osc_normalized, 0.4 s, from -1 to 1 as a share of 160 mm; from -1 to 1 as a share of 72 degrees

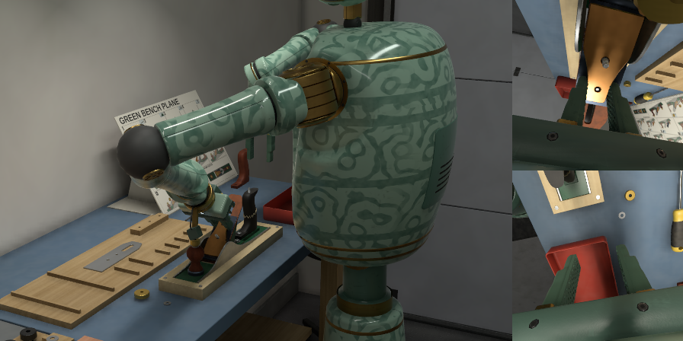R 379 -178 1073, 1 1 -100, 100 -1 1, 44. L 351 77 981, -1 -72 -70, 100 -1 0, 23. Base. Camera -441 1504 1616, 42 -86 -30, -90 -44 0

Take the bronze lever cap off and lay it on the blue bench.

[0.000, 0.000, 0.000, 0.000, 0.000, 0.000, 0.19, -0.008, 0.077, 0.091, -0.002, 0.002, -0.001, 1.00, 0.000, 0.000, 0.000]
